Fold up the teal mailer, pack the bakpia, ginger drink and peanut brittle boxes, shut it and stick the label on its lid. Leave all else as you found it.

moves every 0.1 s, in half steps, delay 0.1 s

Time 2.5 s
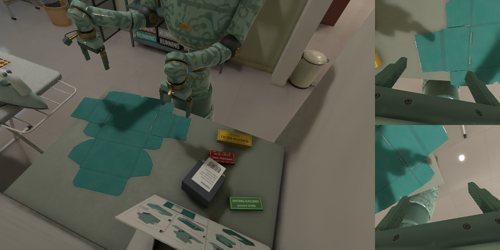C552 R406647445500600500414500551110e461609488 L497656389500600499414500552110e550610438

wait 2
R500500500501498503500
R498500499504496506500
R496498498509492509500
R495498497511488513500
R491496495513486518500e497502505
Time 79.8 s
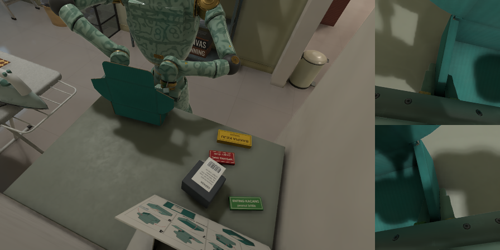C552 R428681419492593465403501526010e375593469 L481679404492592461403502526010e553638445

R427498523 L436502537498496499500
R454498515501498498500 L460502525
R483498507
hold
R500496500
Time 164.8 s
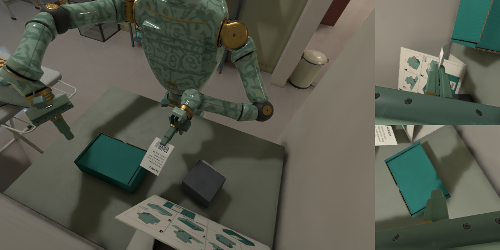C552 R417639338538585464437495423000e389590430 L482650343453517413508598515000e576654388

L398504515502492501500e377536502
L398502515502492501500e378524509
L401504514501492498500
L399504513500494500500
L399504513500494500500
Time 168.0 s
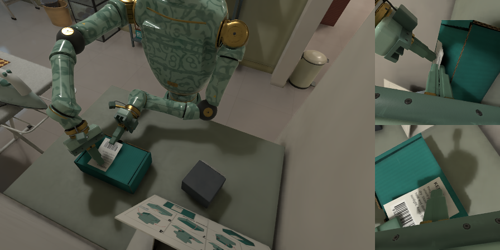C552 R435668331538585463437495423000e400605421 L439664350464519409507598518000e531662396

hold
hold
L503500504
L507498517
L513496531
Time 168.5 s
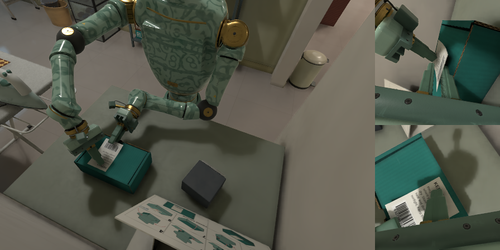C552 R435668332538585464437495423000e400605421 L439664350464519409507598517014e531662397

L517494540
L524490532503500499508
L544486516509502496500e538510497
L567484496517504493509e559506485
L582478481523506494500e571502480
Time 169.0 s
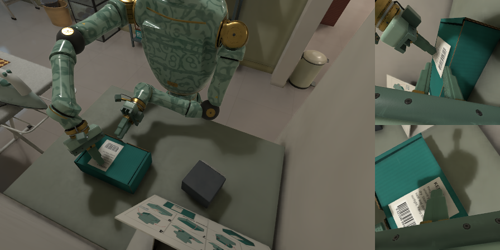C552 R435668332538585463437495423000e400605421 L447661358463524410509597522031e540666398

L586478472526508493509
L588478469526508493500
R500504500 L582478472524506492500
R500486500 L551486484516504495500
R504468506e494472504 L517494493
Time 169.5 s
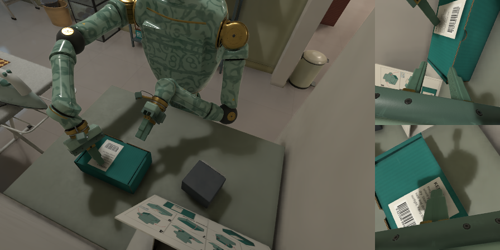C552 R435668332538585464437495423000e400605421 L469656352459545421517589542040e557664395

R513474531e472462519
R523498559
R519518550
R509524522
R502524505
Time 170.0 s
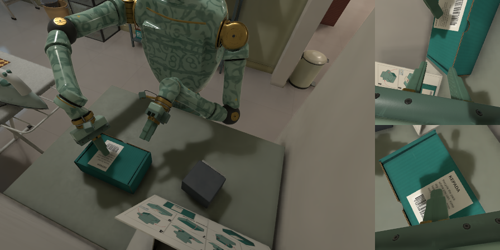C552 R439666340538585463437495423000e393599426 L470655351459547422517588543040e556664395

R500518500
R500510500
hold
hold
R499508502
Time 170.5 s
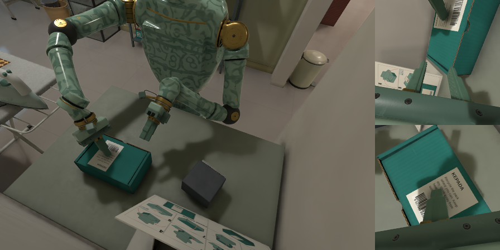C552 R439668340538585463437495423000e393601426 L470655351459546421517588543040e557664395

R501488503
R504470506
R513472531
R523496559e477464522
R518518548e486480515
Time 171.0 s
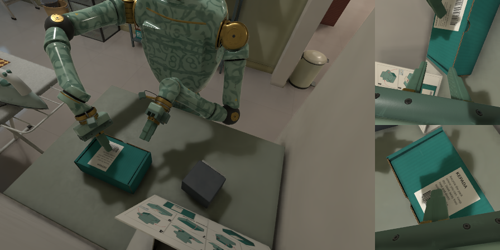C552 R441665347538585464437495423000e390595429 L470655351459546421517588543040e557664395

R508524520e496504503 L502500501
R503524504e498518499
R500518500e501514498
hold
R500512500
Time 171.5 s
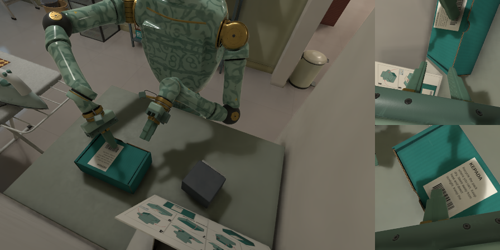C552 R442668349538585463437495423000e389596429 L470655351459546421517589543040e557664395

hold
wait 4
L499500497
hold
L499500497
hold
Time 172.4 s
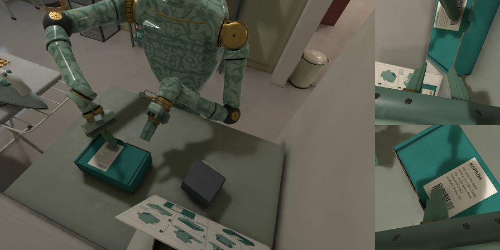C552 R442668349538585463437495423000e389596429 L470655351459546421517588543040e557664394

hold
R496470503 L509486496513500496500
R489430508502500501510 L517472493524502492500
R466414518502500501500 L521464495530502491500
R442428533504500502510 L524464497530502491500
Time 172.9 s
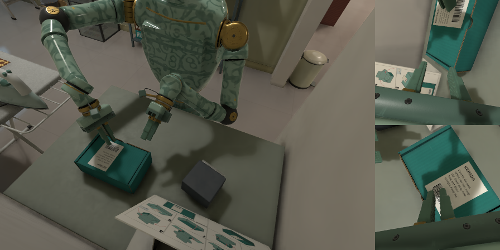C552 R439657351537586464437495423010e386590433 L473651350461559430522580556040e551664394

R428440539505500503500e462464552 L522464496530502491500e437492495
R423450541505500503510e465468554 L522466496531502489500e429488495
R423454541505500503500 L522466496530502491500e435476487
R424454542505500503510 L518466496527502491500e492448446
R424454542507500504500 L513476497517502493500e525448439
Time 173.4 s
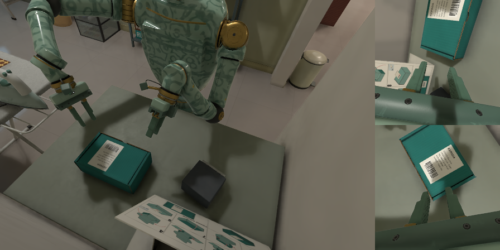C552 R418643362535588467436497423040e377583448 L479642348465579450530560574040e539657388

R425452540506502505500 L510490498508500497500e521474468
R447468529
R477486513502500501500
R496498503
hold
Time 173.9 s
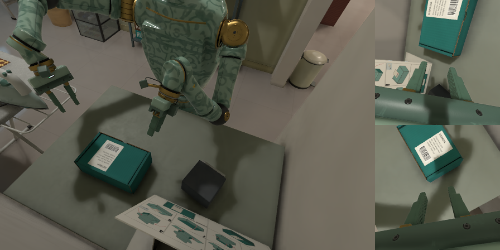C552 R407637367533589470436498423040e373581455 L480641348466581452530557576040e541654384

hold
hold
hold
L501500503
hold
L501498503
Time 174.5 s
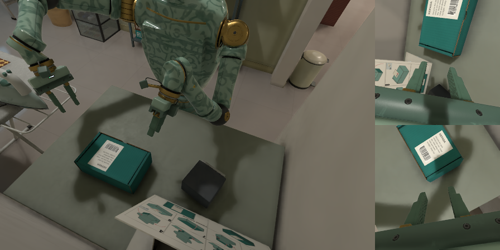C552 R407637367533589470436498423040e373581455 L480641348466581452530557576040e541654384

hold
hold
hold
hold
hold
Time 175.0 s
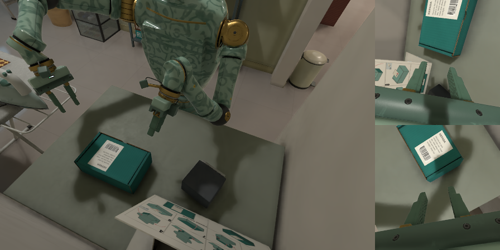C552 R407637367533589470436498423040e373581455 L480640349466581452530557576040e542654384

hold
hold
hold
hold
hold
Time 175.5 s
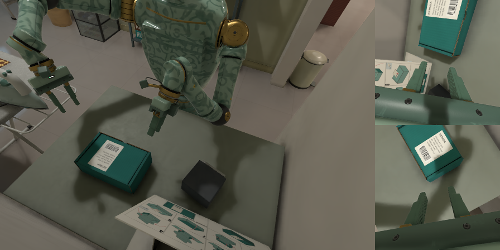C552 R407637367533589470436498423040e373581455 L480640349466581452530557576040e542654384

done
